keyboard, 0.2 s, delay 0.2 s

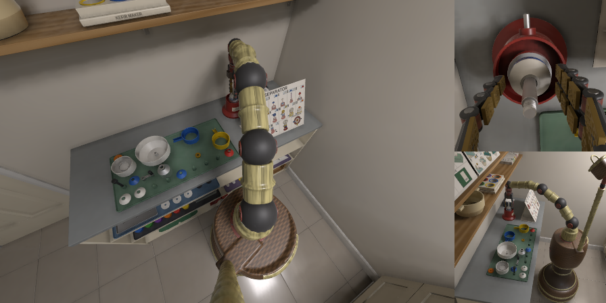R 45 663 872, 0 100 0, 45 0 -89, 70. Base. Camera 821, 0 85 53, 100 0 0

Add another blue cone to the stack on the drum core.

> a1 r14 s3 e1
